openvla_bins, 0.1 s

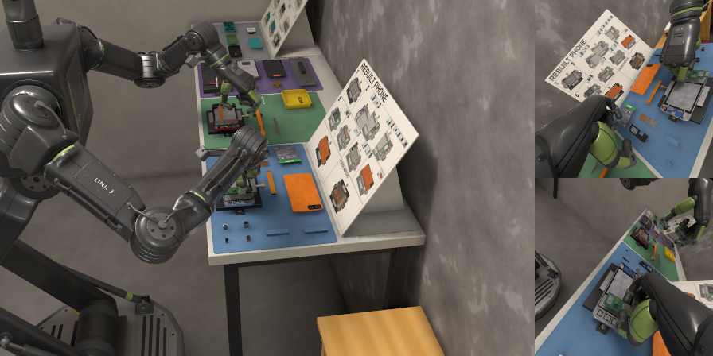R -67 31 1423, 1 82 57, -14 -56 82, 6, tips 18 32 107, 18 61 108, 7 45 63, -10 42 56, -22 42 51. L -74 -176 1549, 1 83 56, -93 -20 31, 25, tips 16 -19 106, 17 -75 108, 7 -44 75, -10 -40 66, -21 -39 59. Base. Camera 868, -1 -83 -56

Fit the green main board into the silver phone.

128 130 130 128 128 128 0 128 128 128 128 128 128 128 128 128 128 128 128 128 128 128 128 128 128 128 128 128 68 128 128 128 128 128 128 128 128 128 128 128 128 128 128 128 128 128 128
